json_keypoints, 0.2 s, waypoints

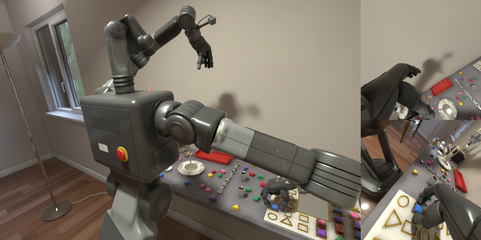R 303 -413 34, 1 0 -100, 1 100 0, 31, tips 15 24 124, 24 70 126, 7 71 125, -10 41 60, -22 41 53. L 420 -66 591, 0 0 -100, -100 0 0, 96, tips 15 12 123, 21 -106 124, 4 -106 125, -13 -107 122, -28 -104 102. Base. Camera -379 -496 608, 76 58 -29, 58 -81 -9
{"right": {"points": [302.3, -412.7, 153.6, 303.0, -438.4, 33.6, 303.4, -387.0, 33.6], "thumb": [15.2, 24.0, 124.5], "index": [23.8, 69.7, 125.5], "middle": [6.7, 71.2, 125.3], "ring": [-9.9, 40.8, 59.8], "little": [-21.9, 40.7, 53.2]}, "left": {"points": [419.8, -66.0, 711.1, 361.6, -65.9, 591.1, 477.6, -65.8, 591.0], "thumb": [15.1, 12.0, 123.1], "index": [21.1, -105.7, 124.2], "middle": [4.0, -106.2, 125.3], "ring": [-12.5, -106.9, 121.6], "little": [-28.1, -104.4, 102.2]}, "base": [0.0, 0.0, 0.000]}

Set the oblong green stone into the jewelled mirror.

{"right": {"points": [304.0, -408.3, 177.5, 304.1, -434.2, 57.5, 305.7, -382.2, 57.6], "thumb": [15.3, 23.3, 124.4], "index": [23.8, 70.2, 125.5], "middle": [6.6, 70.5, 125.1], "ring": [-9.9, 40.0, 64.2], "little": [-21.3, 39.8, 56.3]}, "left": {"points": [419.6, -65.9, 711.2, 361.6, -65.8, 591.2, 477.6, -65.6, 591.2]}}
